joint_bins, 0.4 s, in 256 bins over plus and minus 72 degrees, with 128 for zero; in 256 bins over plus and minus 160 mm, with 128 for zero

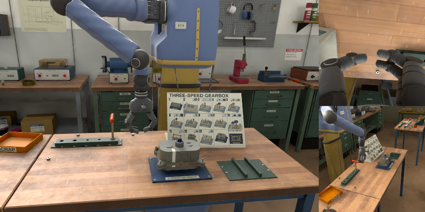R joints 95 47 -129 120 -56 -15 -119, 578 -287 68, 1 -1 -100, 11 -99 1, 22, tips 0 -23 159, 15 21 160, -15 21 160. Torso joints 910. Base. Camera 1659 -272 552, -95 6 -31, 6 100 2

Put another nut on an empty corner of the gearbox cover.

119 140 124 139 131 112 148 37 128 128 128 128 128 128 128 128 128 134 128 128 128
